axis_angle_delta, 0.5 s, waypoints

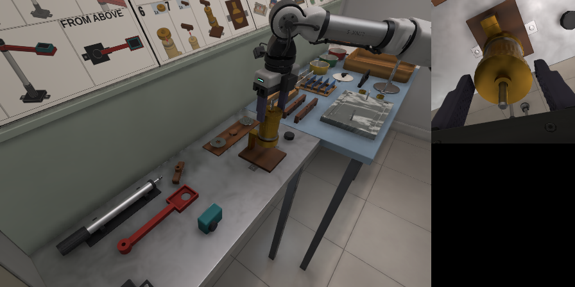R 748 -189 164, 0 0 -100, -37 -93 0, 69. Camera 600 351 501, 40 -66 -63, -86 -50 -2

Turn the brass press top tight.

position: 0.0 0.0 0.0; rotation: 0.00 -0.01 -1.00 1.5; gripper: 4.9
